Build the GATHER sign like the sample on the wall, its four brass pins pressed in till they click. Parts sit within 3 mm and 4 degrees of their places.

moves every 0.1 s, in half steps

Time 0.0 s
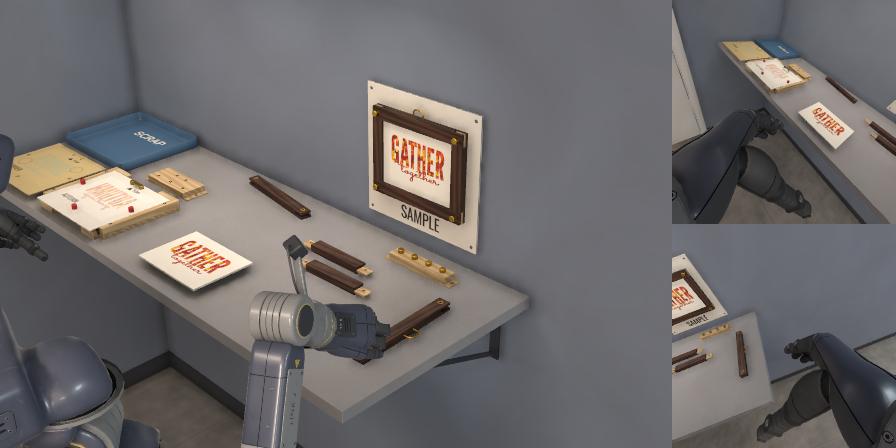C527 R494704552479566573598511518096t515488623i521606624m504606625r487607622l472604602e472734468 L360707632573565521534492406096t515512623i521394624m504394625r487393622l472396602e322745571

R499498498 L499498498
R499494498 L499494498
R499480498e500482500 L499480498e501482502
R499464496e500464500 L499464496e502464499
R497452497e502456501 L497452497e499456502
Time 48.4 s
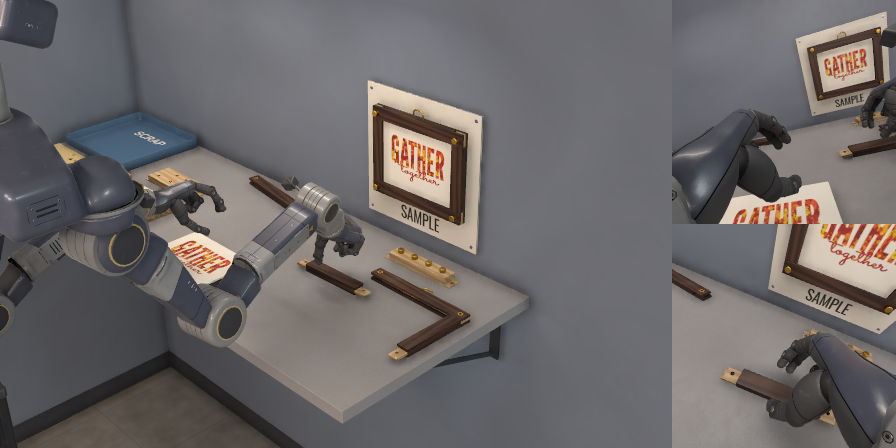C527 R490748689474593527572500570044t515517624i523576625m506577625r490541566l478539559e440726597 L428732702566574513454553429044t515483625i524424625m507424625r490460566l479461559e328741630

R501498498 L501500496
hold
hold
hold
R505512495
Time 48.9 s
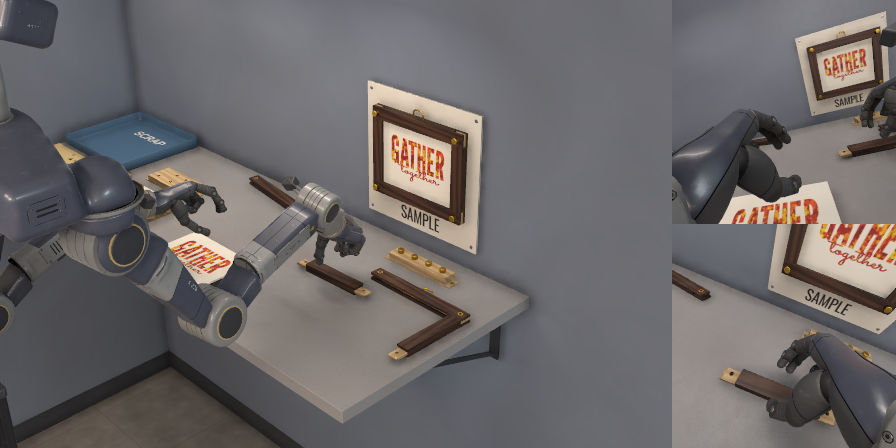C527 R490749689474593527572500570044t515517624i523576625m506577625r490541566l478539559e440726597 L428733701566574513454553429044t515483625i524424625m507424625r490460566l479461559e328741630

R512524493
R509528494 L499498498
R501526498
R498528499
R498530499t500504500i500496500m500496500
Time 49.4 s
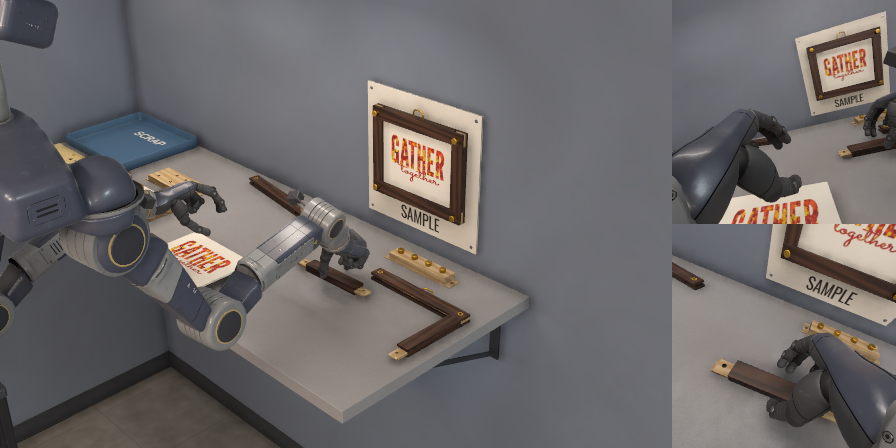C527 R492757688474593527572500570044t515517624i523576625m506577625r490541566l478539559e440727596 L428733701566574513454553429044t515483625i524424625m507424625r490460566l479461559e328741630

R498524499t500505500i500495500
R499512498m500495500
R499504498t500504500i500495500m500495500
Rt500503500i500495500
Rt500503500m500496500
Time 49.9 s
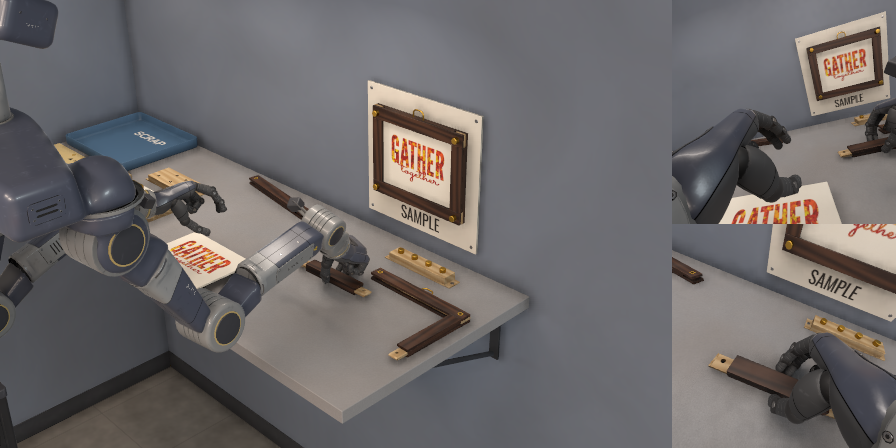C527 R492760688474593527572500570030t515523624i523568625m506570625r490541566l478539559e439727596 L428732701566574513454553429044t515483625i524424625m507424625r490460566l479461559e328741630

Rt500504500i500495500m500496500
Rt500504500i500495500m500496500
Rt500504500i500495500m500496500
Rt500499500i500501500m500496500
Rt500501500i500498500m501500500
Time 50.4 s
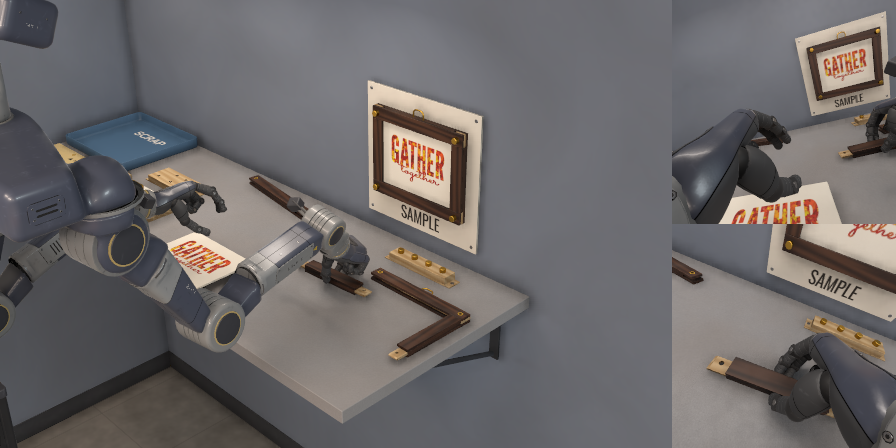C527 R492760688474593527572500570026t515524625i524566626m506565625r490541566l478539559e439727596 L428733701566574513454553429044t515483625i524424625m507424625r490460566l479461559e328741630

R497494497t500506499i500496499m500499499
R497466497t501512498i499494499m500498499r500500497l500501498
R499436496500502500500t501514497i499493498m500495498l501500497
R500436494500510500500l501501497
R497458488500522500500i499492498m500494498r500500497l501501498
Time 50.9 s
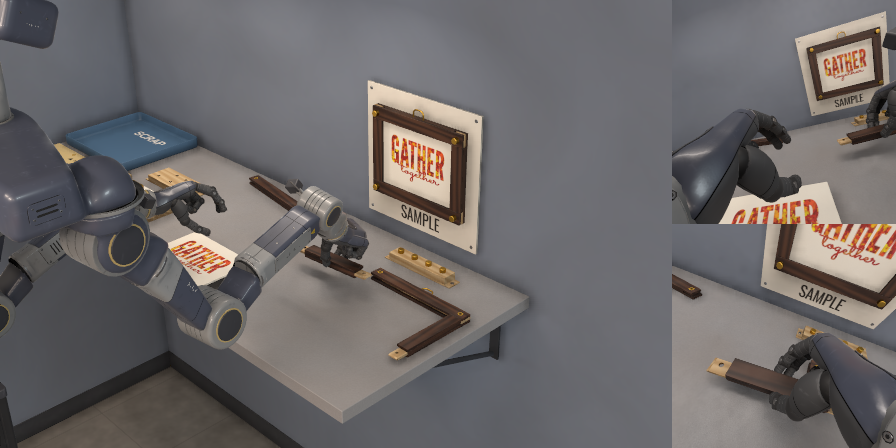C527 R492749687476593528576500565023t515527625i524565626m507566625r490541563l479540556e440726597 L428733701566574513454553429044t515483625i524424625m507424625r490460566l479461559e328741630

R496478485500530500500l501501498
R496490485500534500500r500500497l500500498
R496494485500536500500
R497496482500536500500t502513497r500500497l500500498
R497496482500536500500
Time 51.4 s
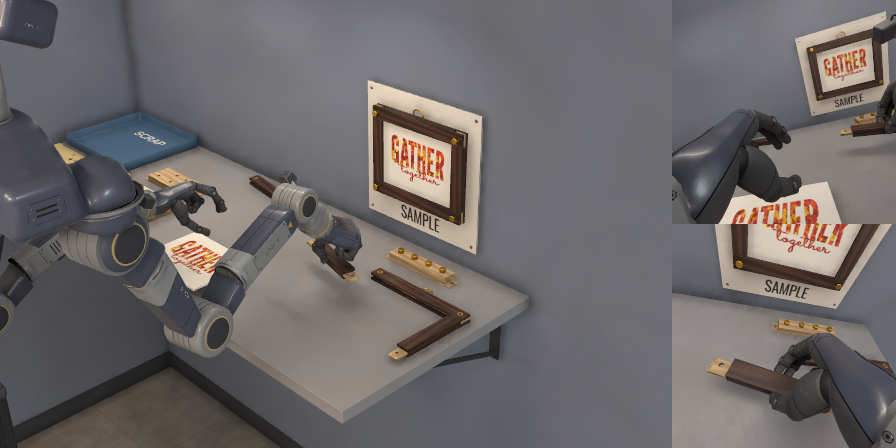C527 R492746683486593535593500537023t515526625i524564626m507565625r490541559l479540553e434730595 L428733701566574513454553429044t515483625i524424625m507424625r490460566l479461559e328741630

R497498482500536500500
R495498483500536500500r500501498l500501498
R495498483500536500500
R498500484500536500500
R498500484500536500500t502513497r499501499l500501499
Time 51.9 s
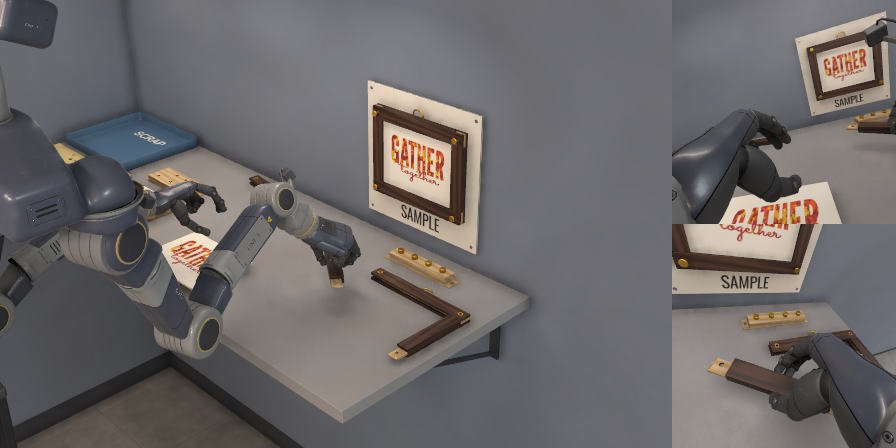C527 R492746679499593538600500502023t515526625i524564626m507565625r490541557l478541551e429731596 L428733701566574513454553429044t515483625i524424625m507424625r490460566l479461559e328741630

R495500483500536500500
R495500483500536500500
R496500485500536500500
R498500484500536500500
R498500484498536501500
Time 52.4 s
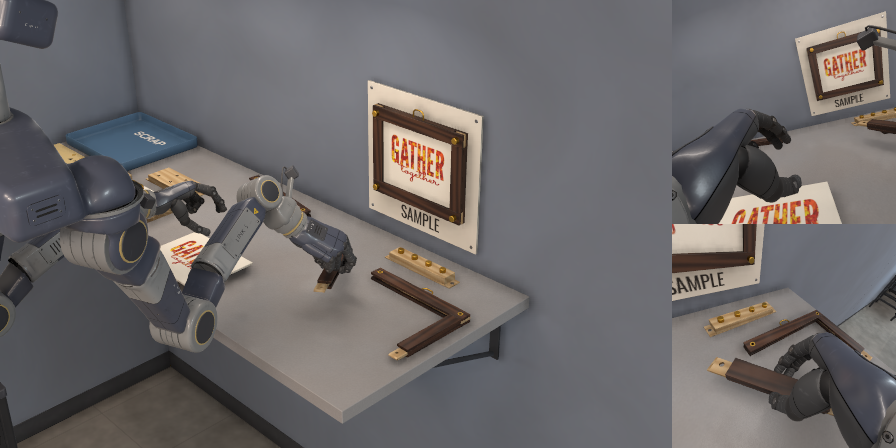C527 R492747675512593536595500468023t515526625i524564626m507565625r490542556l478542551e427730599 L428732701566574513454553429044t515483625i524424625m507424625r490460566l479461559e328741630

R498500484498536501500
R498502484500536500500
R498502484500536500500
R496502485500536500500
R496502485500536500500
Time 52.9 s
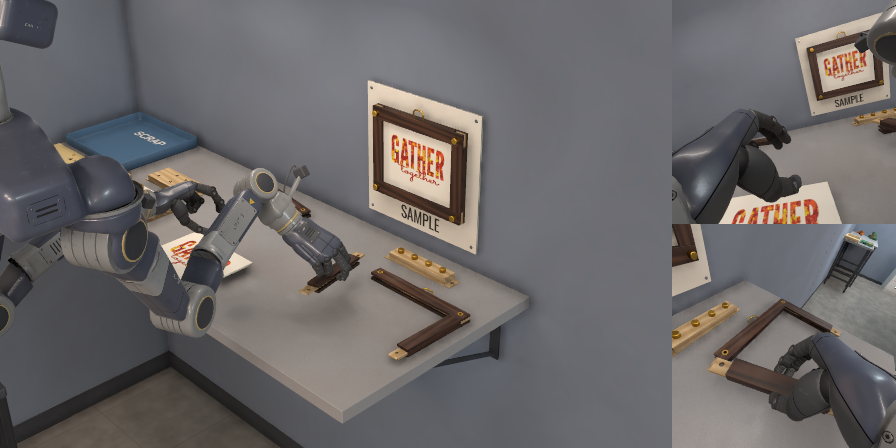C527 R492748671524593529578500437023t515526625i524564626m507565625r490542556l478542551e426726605 L428733701566574513454553429044t515483625i524424625m507424625r490460566l479461559e328741630

R496506486500536500500
R499512488500532500500
R499532490500520500500
R498548492500508500500
R498532494
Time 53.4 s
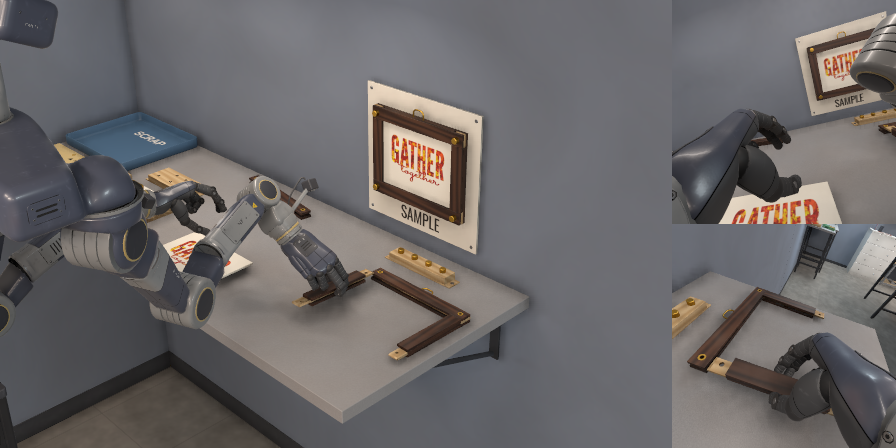C527 R492756668529593523563499423023t515526625i524564626m507565625r490542556l478542551e426724608 L428733701566574513454553429044t515483625i524424625m507424625r490460566l479461559e328741630

R499510496
hold
hold
R501508496500502500500
R503518495500504500500
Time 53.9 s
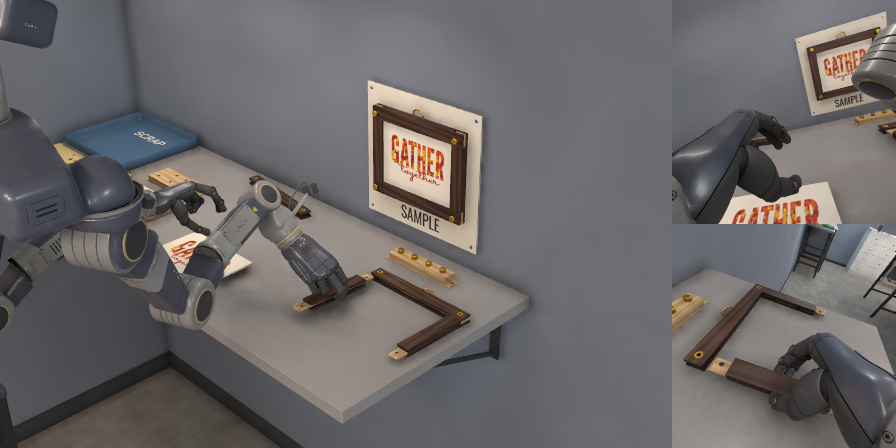C527 R492758668529593523563499422023t515526625i524564626m507565625r490542556l478542551e426724608 L428733701566574513454553429044t515483625i524424625m507424625r490460566l479461559e328741630

R501516496
R499510498
R504506501
R510500506
R513500509
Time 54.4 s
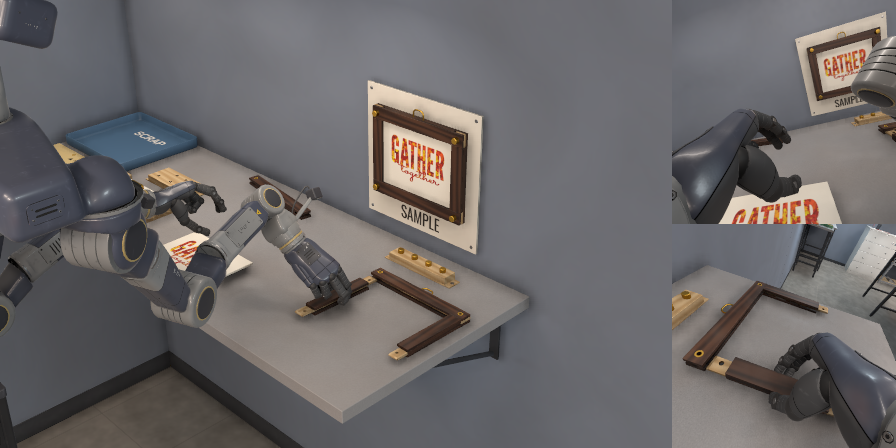C527 R493760669530593523562500422023t515526625i524564626m507565625r490542556l478542551e427723608 L428732701566574513454553429044t515483625i524424625m507424625r490460566l479461559e328741630

R515500510
R515498510
R515500510
R514500513
R513498511
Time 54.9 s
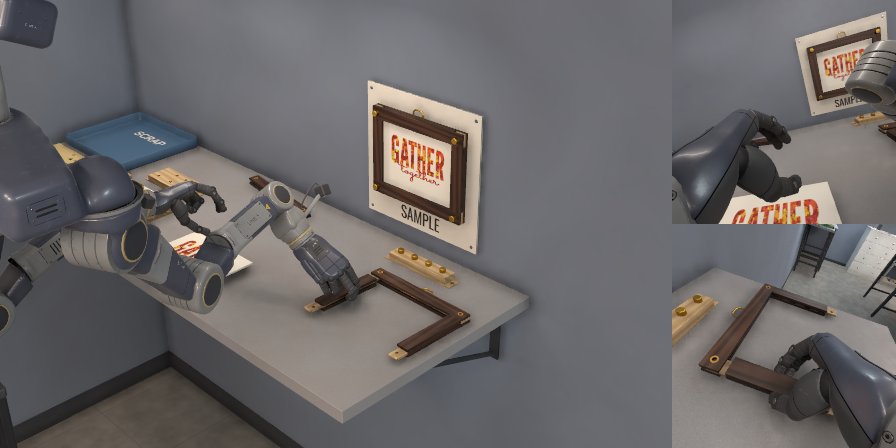C527 R498760673530593523562500422023t515526625i524564626m507565625r490542556l478542551e430719612 L428732701566574513454553429044t515483625i524424625m507424625r490460566l479461559e328741630

R510500508
R507500504
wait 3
Rt501507499i500496499m499498500
Rt499500500i500499500m500499500
R499498498t500498500i500502500m500501500
Rt500497500i500503500m500503500
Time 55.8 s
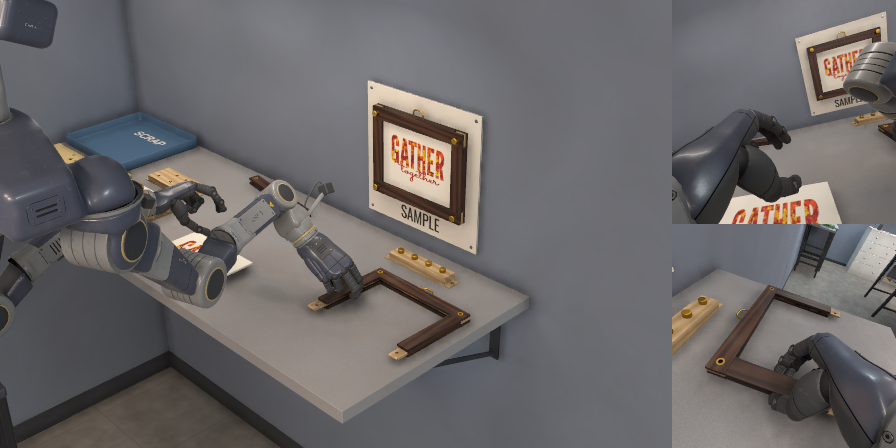C527 R499760674530593523562500422026t515525625i524565626m507565625r490542556l478542551e431717614 L428733701566574513454553429044t515483625i524424625m507424625r490460566l479461559e328741630

Rt500497500i500504500m500504500
Rt500493500i500509500m500508500r500499502l500499501
Ri500510500m500512500r501497503l501497503
Rm500509500r500499506l500499504
Ri500503499m500503500r500499504l501498504
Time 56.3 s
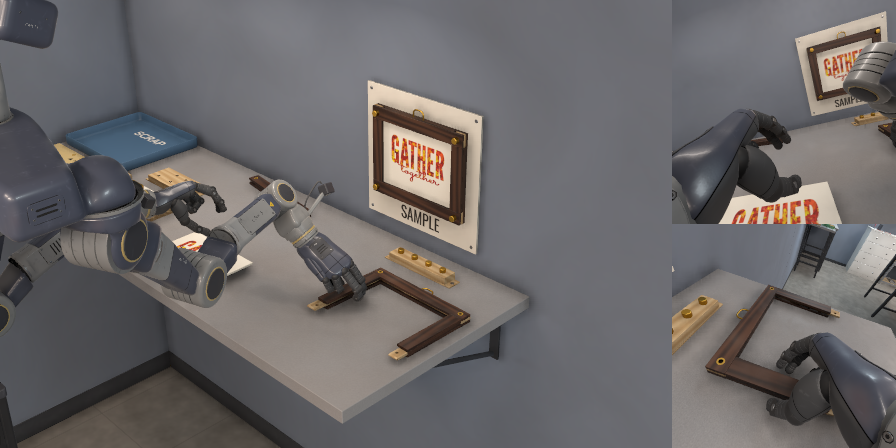C527 R499760674530593523562500422044t515518625i524576626m506577625r490540559l478540553e431717614 L428732701566574513454553429044t515483625i524424625m507424625r490460566l479461559e328741630

Rr500500503l501499506
Rr500500502l501499504
Rr500500502l500500503
Rr500500502
Rr500500502l500500501
Rr500500502
hold
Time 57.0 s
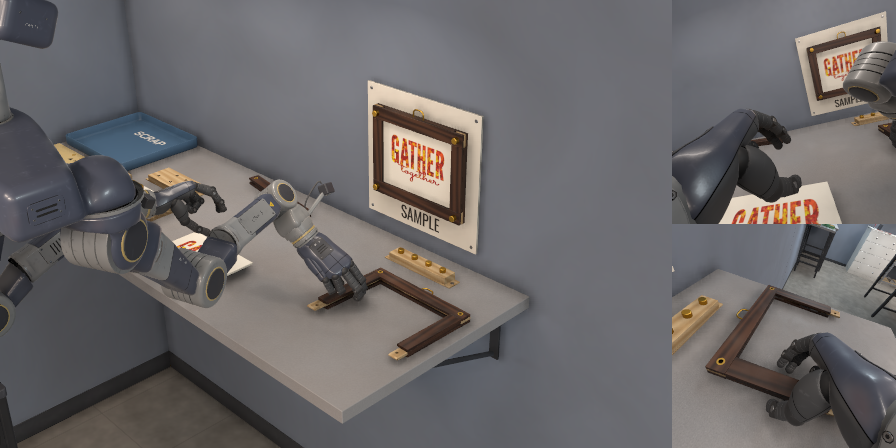C527 R499760674530593523562500422044t515517625i524576625m506576625r490540565l478539559e431717614 L428733701566574513454553429044t515483625i524424625m507424625r490460566l479461559e328741630

R499486496
R499462496
R493446498
R487440499
R471446500
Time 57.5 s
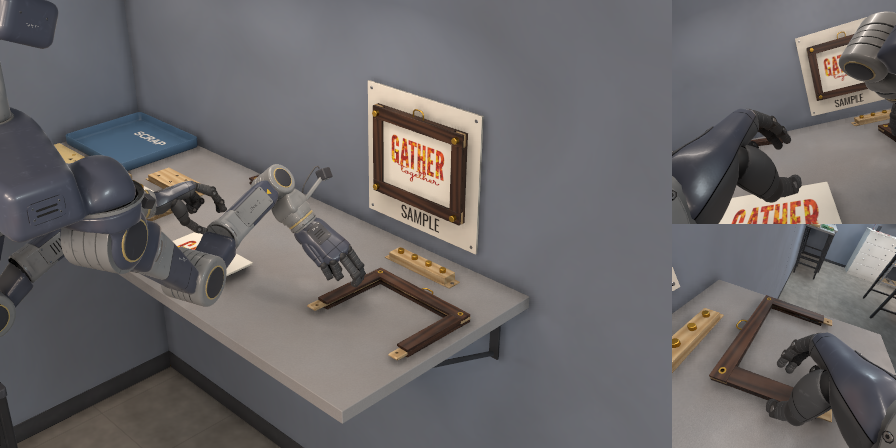C527 R498749674530593523562500422044t515517625i524576625m506576625r490540566l479539559e430716614 L428733701566574513454553429044t515483625i524424625m507424625r490460566l479461559e328741630

R447456502
R449472501
R475488499
hold
hold
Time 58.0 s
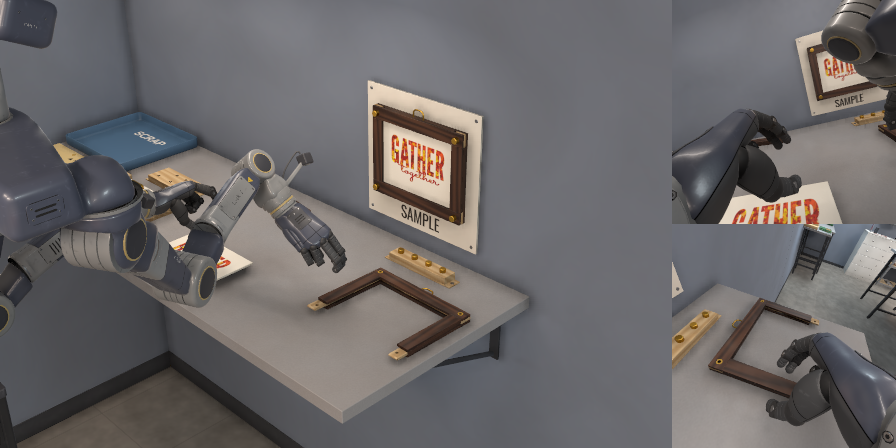C527 R489743674530593523562499422044t515517625i524576625m506576625r490540566l479539559e427717615 L428732701566574513454553429044t515483625i524424625m507424625r490460566l479461559e328741630

R499500498
hold
hold
R497498497
hold
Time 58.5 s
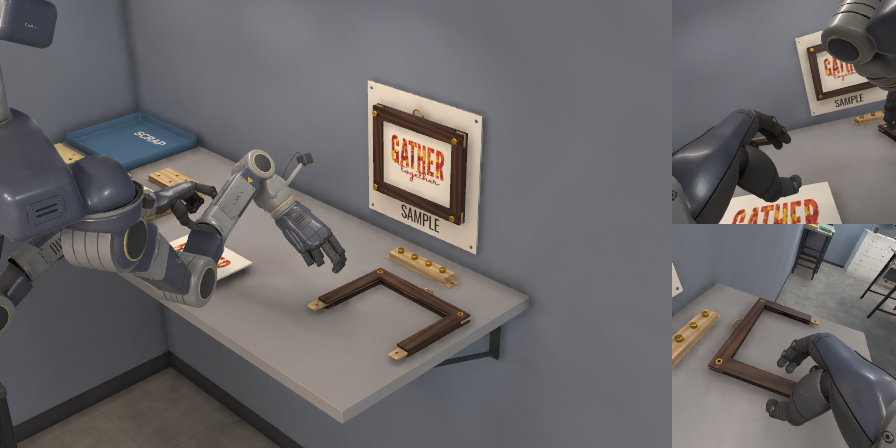C527 R489743674530593523562500422044t515517625i524576625m506576625r490540566l479539559e427717615 L428732701566574513454553429044t515483625i524424625m507424625r490460566l479461559e328741630

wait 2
Lt501501500i500499500
Lt500507501i498491502m499509497
Lt500517501i495481501m498525480
Lt500525499i493475499m499531459
Lt500523498i493480497m501521459
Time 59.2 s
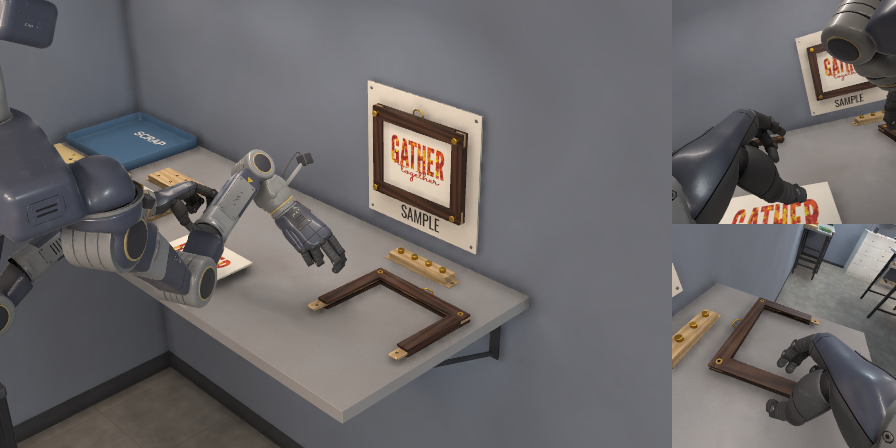C527 R489743674530593523562500422044t515517625i524576625m506576625r490540566l479539559e427718615 L428733701566574513454553429060t515502625i518401626m505453596r490460566l479461559e328741630

Lm501509473
Lm501501488
Lm500501494
Lm500500496
Ri499501501
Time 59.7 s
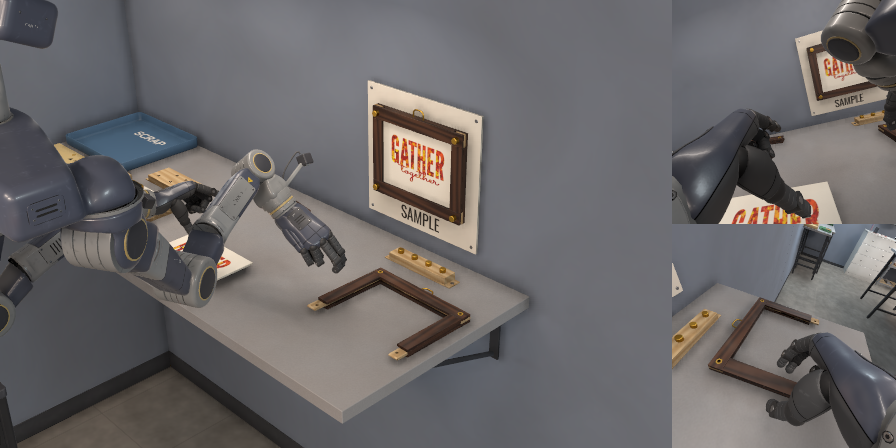C527 R489743674530593523562500422044t515517625i524576625m506576625r490540566l479539559e427718615 L428733701566574513454553429071t515512623i515395624m506456575r490460566l479461559e328741630

Rt500494501i498508502m499490495 Lm500500499
Rt500484501i496518502m498478482
Rt500476499i494524499m499470463
Rt500477497i493521496m501477459
Rm501489468
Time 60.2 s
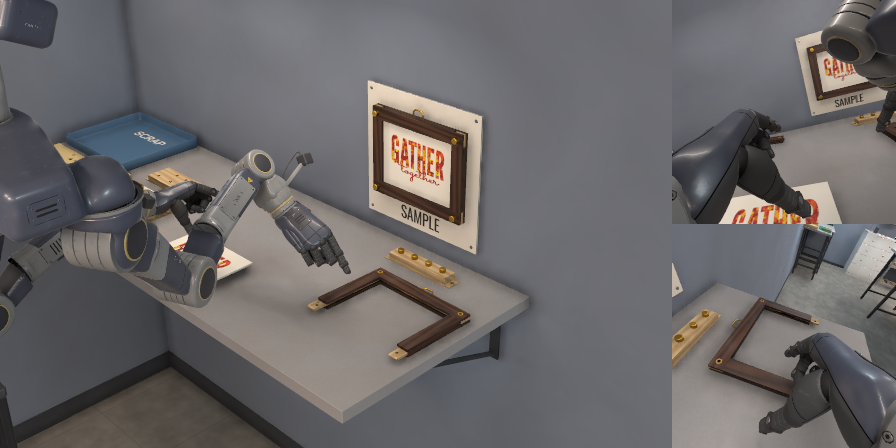C527 R489743674530593523562500422063t515495625i518601625m505546591r490540566l479539559e427718615 L428733701566574513454553429071t515512623i515395624m506456575r490460566l479461559e328741630

Rm501499486
Rm500500494
Ri500503499
Rm500499498
hold
Rt500502501i500499500 Lt500497501i500503501
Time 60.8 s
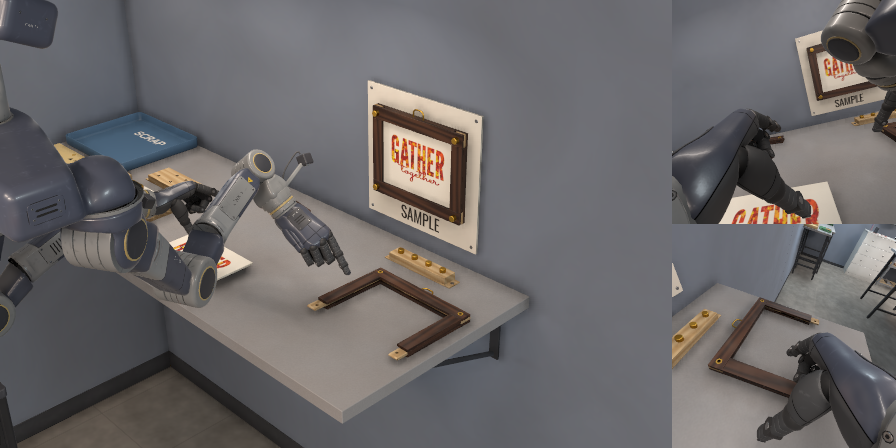C527 R489743674530593523562500422071t515488623i515604624m506544575r490540566l479539559e427718615 L428733701566574513454553429071t515512623i515395624m506456575r490460566l479461559e328741630

R489498497503492497500t500515501i500490501 L476504511500504500500t500487501i500514501
R472496497508480492500t500517501i499488501 L438510531501508502500t500485501i500516501
R460496496511470489500i500490500 L414514542500510508500t500487500i500513500
R456494497513468488500t500511500i500490500 L410516543498510515500t500490500i500512500
R458496497513468488500t500514500i500489500 L424520539494510522500t500487500i500513500
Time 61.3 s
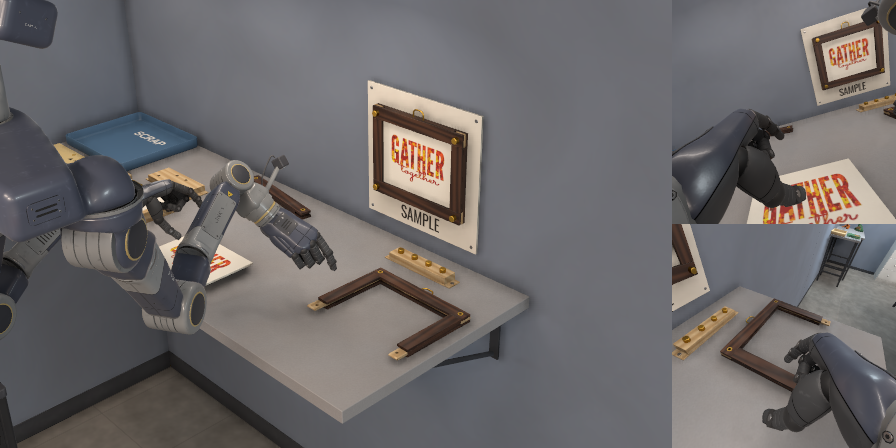C527 R483742674531589534574500433048t515505624i515591625m506543574r490540566l479539559e422727605 L414735709563577509447551432048t515496624i515411625m506456575r490460566l479461559e330741628

R462498498513468488500t500514500i500489500 L437522536489510528500t500485500i500513500
R462498498511468489500t500505500i500489500 L445522533485508529500t500495500i500503500m500500499
R460498496510468489500t500502500i500495500 L448526531485506529500t501492499i501506499m500500497r500500498l500500498
R456498497508468490500t500501500i500495500 L453526525483506529500t500498500i500502500m501500500r500500501l500501500
R456498497506466490500 L456524522481508528500m500500501r500500501
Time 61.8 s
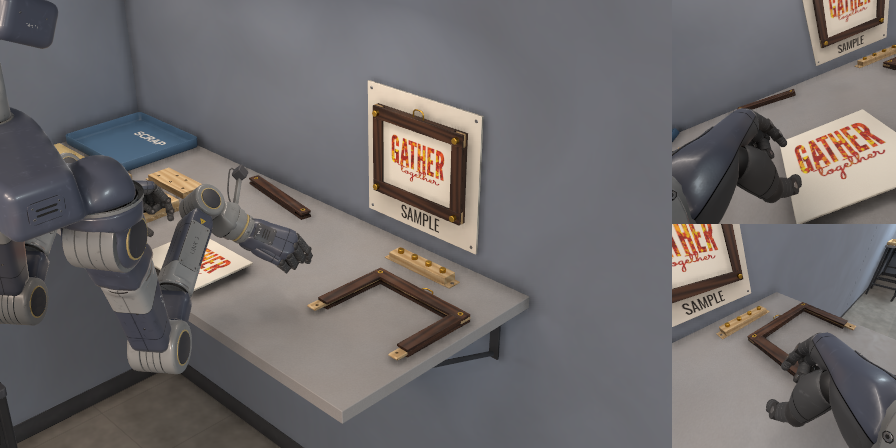C527 R470741675525581553592496462028t515517624i515577626m506543574r490540566l479539559e417737589 L395744718540591492431524432025t515481624i516426625m506456573r490460565l479461558e342742641

R456498497503466489500t501500500i500497500 L461522523481508528500t500499500i500502500m500500501r500500501l500500501
R458500499501466489500t501505500i501492499m500500498r500500499l500500499 L463524522481506528500t500493499i500508499m500500498r500500498l500499499
R456502499500466492500t500502500i500497500m500501500r500500501l501500500 L471518516485504521500t500497500i500502500m500500499r500500499l500499500
R458502499498466492500t500501500i500501500m500500501 Lt500501500i499498500m500500501r500500501l500500501
R458502499494466493500m500500501l500500501
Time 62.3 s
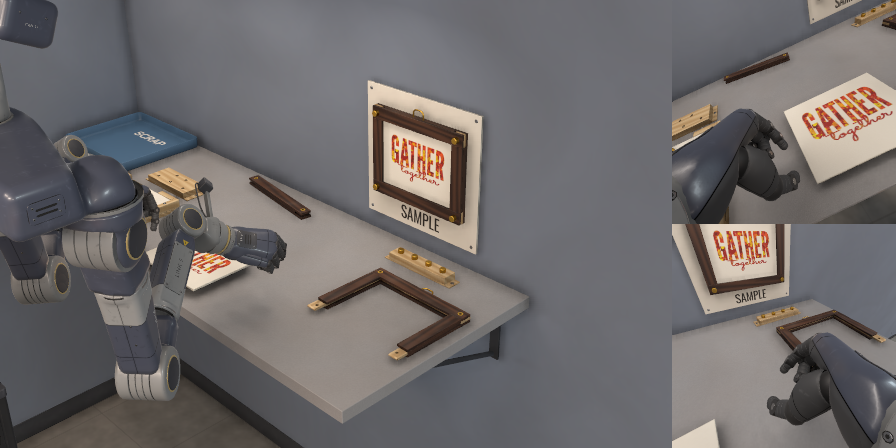C527 R457742676513579560599487494023t515520624i516572625m506544574r490540566l479539559e414741576 L386749723521595476425500434020t515478624i515429625m506457573r490460565l478461559e349740654

R456504499491466496500 Lr500500501
R459504501489466497500
R459506501489466497500
R457508503487466497500
R459508503485468498500
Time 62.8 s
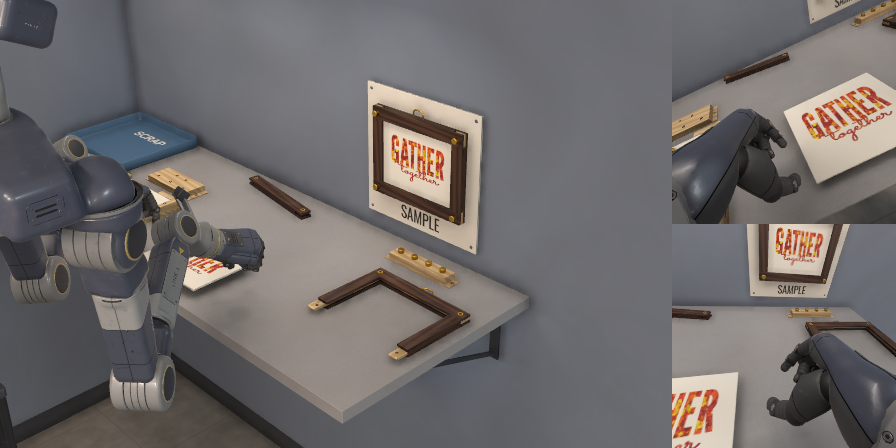C527 R445744676497585553595485528025t515519624i515574626m506543574r490540566l478539560e413742571 L386749723521595477425500434025t515481624i515426625m506456574r490460566l478461560e349740654

R461504502485470500500
R463506502484470500500
R464508504482468501500
R464510504480470501500
R464508504480470501500
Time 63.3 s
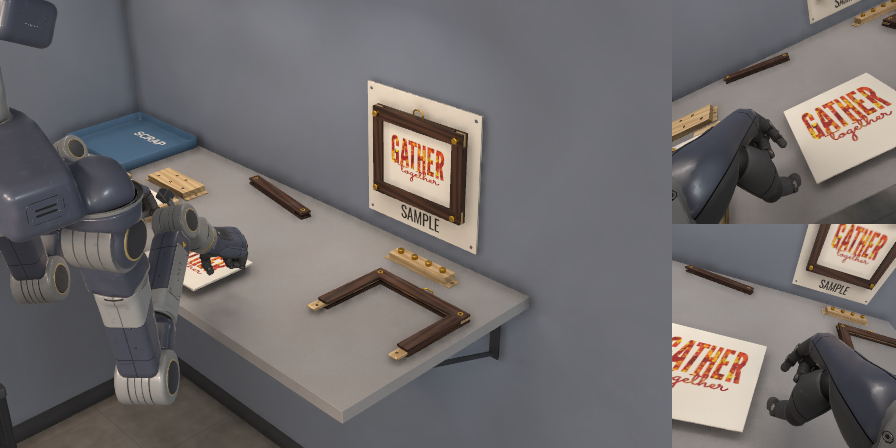C527 R434746677484592535582493557025t515519624i515574626m506543574r490540566l478539560e415741575 L386749723521595477425500434025t515481624i515426625m506456574r490460566l478461560e349740654

R461508502480470501500
R471506501486478502500
hold
R499500496500498500500
hold
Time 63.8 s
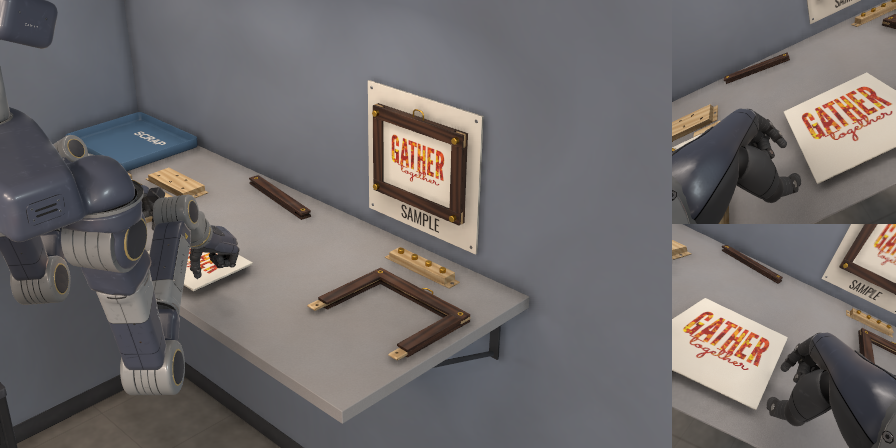C527 R428748677479595522572500570025t515519624i515574626m506543574r490540566l478539560e416740579 L386749723521595477425500434025t515481624i515426625m506456574r490460566l478461560e349740654

hold
R499498498
hold
L499498496
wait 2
R501502498 L501500496
R503518497 L504514493
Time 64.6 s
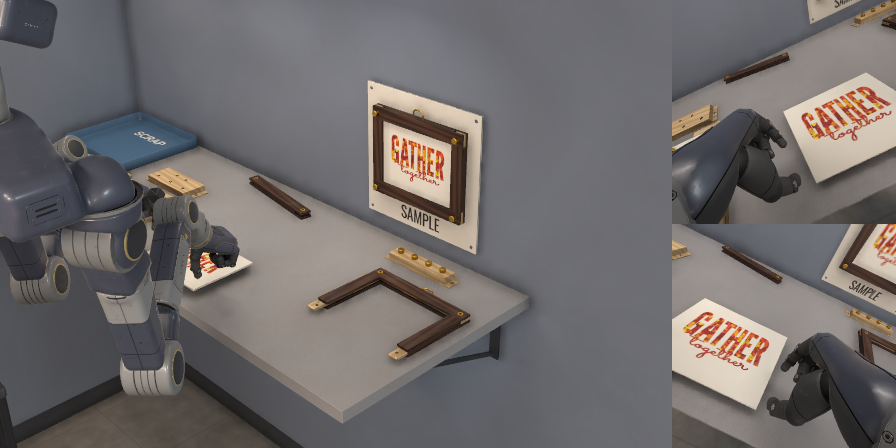C527 R428748677479595522572499570025t515519624i515574626m506543574r490540566l478539560e416740579 L386749723521595477425500433025t515481624i515426625m506456574r490460566l478461560e349740654

R505536495 L508528492501502502500
R501538498501500502500 L508534492
R498532501 L506532492
R496524501 L502522493
R496514501 L500512494
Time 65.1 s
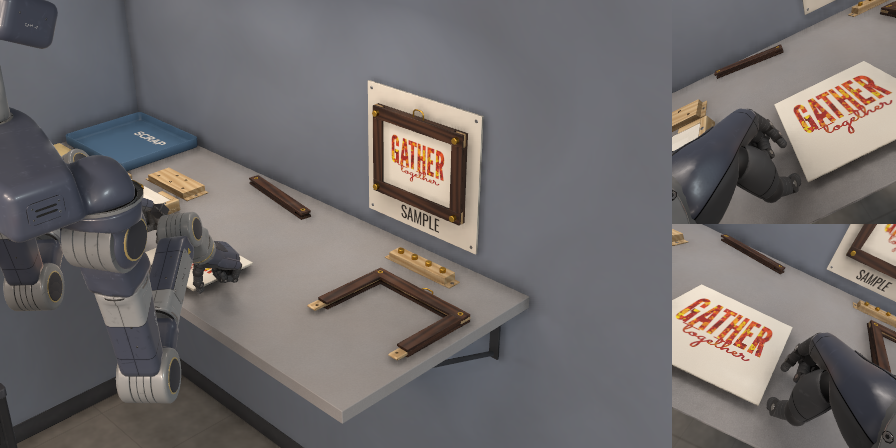C527 R428757678478595522572500570025t515519624i515574626m506543574r490540566l478539560e415741575 L388757721520595476425500434025t515481624i515426625m506456574r490460566l478461560e346741649

R494504502 L502506493
R493500504 L506502492
R493498506 L506498492
R495498503 L506498490
R495498503 L506498490
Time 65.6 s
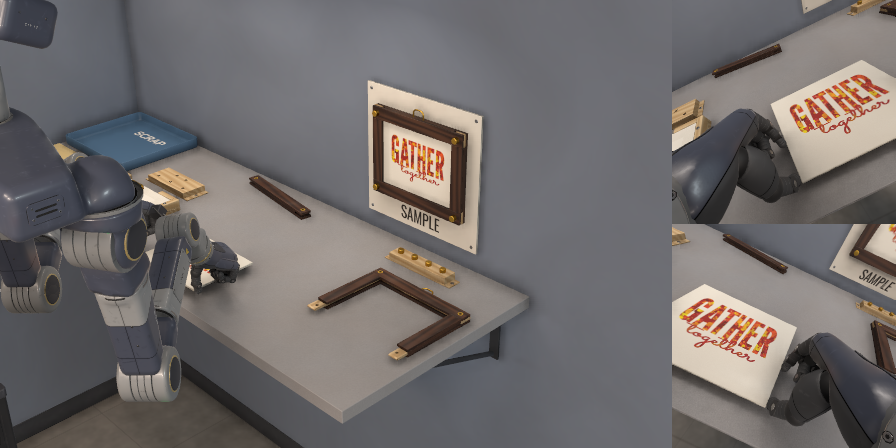C527 R427758679478595522572500569025t515519624i515574626m506543574r490540566l478539560e415741576 L389758720520595477425500434025t515481624i514426625m506456574r490460566l478461560e346741648

R493498504500500500500 L506498490i501500501
hold
Li502500501
Rt502500500 Lt502500501
hold
R494496502t503500500 L506496492
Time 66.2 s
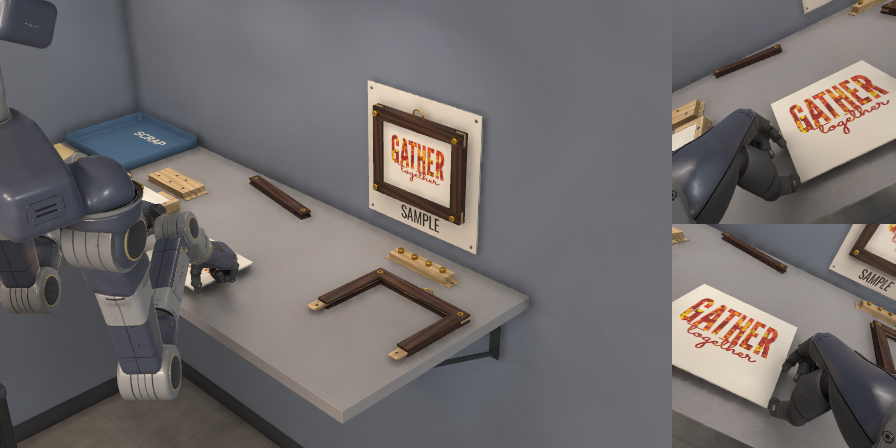C527 R427758679479595522572500569025t514519624i514575625m506543574r490540566l478539560e415740577 L389758720520595477425500433025t514480625i514425626m506457574r490460566l478461560e345741647

R496478499 L506478490t503500500i502501500
R499458496 L508460485
R511458480i502499500 L523462471
R527470464t504500501 L539472454i502501500
R540484448 L552484438
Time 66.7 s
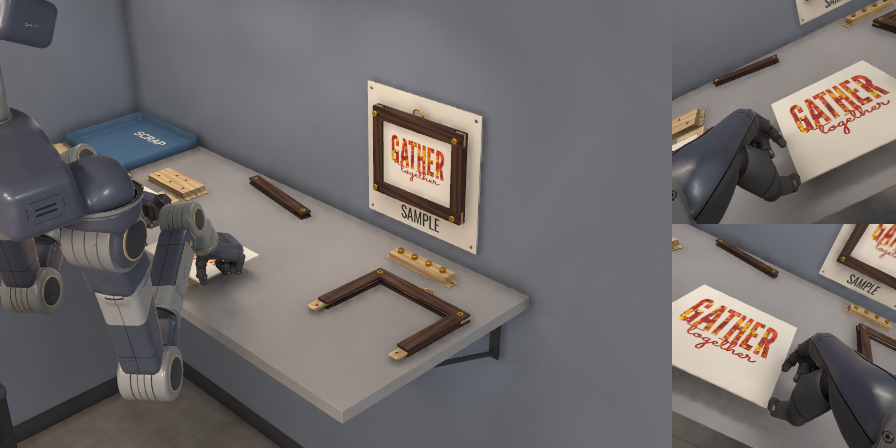C527 R432750674479595522573500569025t514519624i515574625m506543574r490540566l478539560e415741577 L394750714520595477426500433025t514480624i515425625m506457574r490460566l478461560e346741647

R548492439 L560492430t503501500
R549496437t504500500 L563498427499504498500i502502500
R549498437502500499500 L561500428i503502500
R549500437 L561500428t504500500
R550500439 L561500428
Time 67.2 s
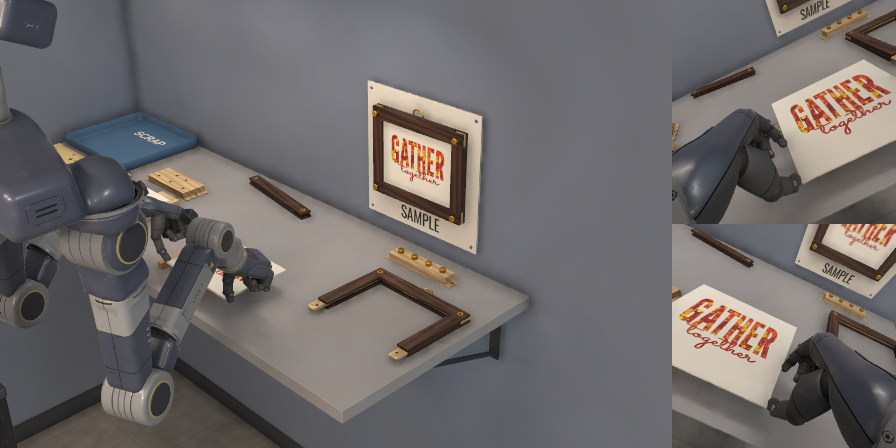C527 R448750656479595522573500568025t514519625i515574625m506543574r490540566l478539560e412742565 L410750697520595478425500434025t515481624i515426625m506456574r490460566l478461560e341742640

R550500439i502500500 L561498426
R550498439t505501500 L563498425
R547500438 L563500427
R548500439 L561500428498504499500t502500500i501501500
R548500439 L561498426t502499500
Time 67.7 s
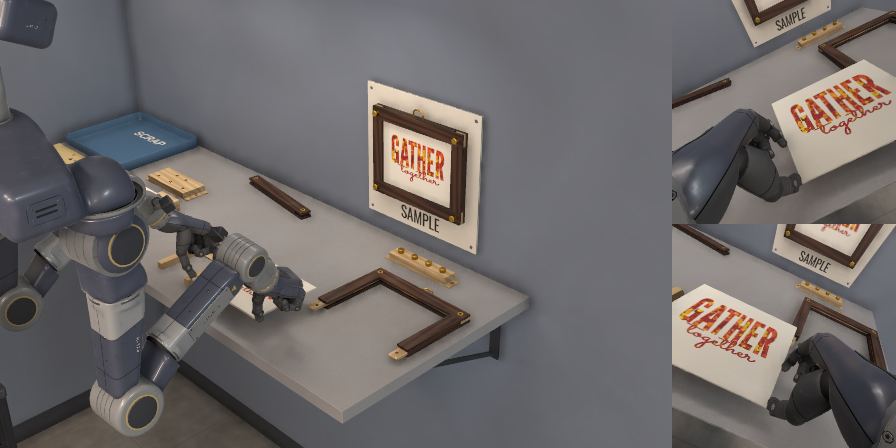C527 R462751640479595523573500568025t515519624i515574625m506543574r490540566l478539560e408742561 L424750681519595477425499434025t515481624i516426625m506456574r490460566l478461560e339742639

R548500439501500502500 L561500426
R548500439 L561500426
R550500439 L561498426499504498500
R550500439 L561498426
R548500439 L561498428
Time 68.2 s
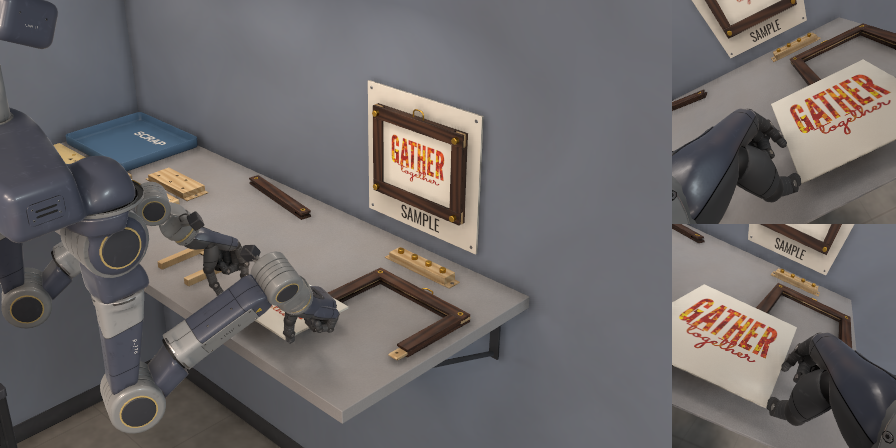C527 R479751620479595523574500567025t515519624i515574625m506543574r490540566l478539560e410742564 L442751662519596477424499435025t515481624i515425625m506456574r490460566l478461560e345742642

R548500441i501500501 L561500428
R548500441 L559500428i502502500
R548500439500498500500 L559498426
R547502442 L557500429499504496500
R540508450i501499500 L551506437
